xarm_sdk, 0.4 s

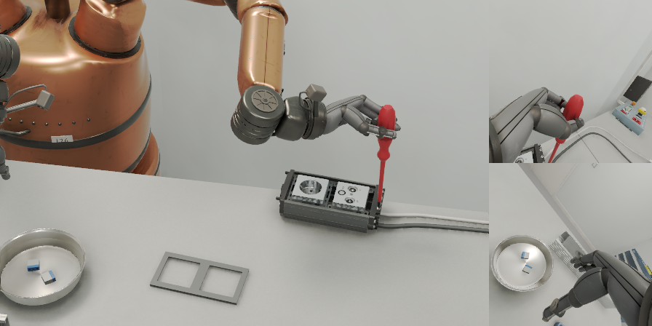R 595 112 143, 0 0 -100, 100 0 0, 81, tips 13 -10 103, 18 89 104, 3 90 105, -11 90 102. L 426 712 216, 26 92 -29, 96 -28 0, 3, tips 16 -29 103, 15 -49 104, 6 -39 55, -9 -34 52. Camera 1452 640 987, -76 -12 -64, -16 99 0
right.set_servo_cartesian([594.9, 111.9, 142.7, 180.0, -0.1, 90.0])
right.set_gripper_position(850)
right.move_thumb(12.5, -10.3, 103.3)
right.move_index(17.8, 89.0, 104.3)
right.move_middle(3.3, 89.6, 105.3)
right.move_ring(-10.6, 89.9, 102.2)
left.set_servo_cartesian([426.0, 711.7, 216.0, 179.9, -73.1, 74.0])
left.set_gripper_position(30)
left.move_thumb(15.6, -28.5, 103.3)
left.move_index(14.6, -49.4, 103.6)
left.move_middle(5.6, -38.6, 55.4)
left.move_ring(-8.7, -33.9, 52.2)

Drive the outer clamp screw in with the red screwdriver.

right.set_servo_cartesian([595.2, 112.7, 142.3, 180.0, 0.0, 90.0])
left.set_servo_cartesian([427.9, 713.6, 206.9, 179.3, -73.0, 51.9])
left.set_gripper_position(0)
left.move_thumb(18.8, -65.6, 80.7)
left.move_index(20.6, -16.4, 82.6)
left.move_middle(5.6, -38.3, 54.1)
left.move_ring(-8.7, -33.9, 49.9)
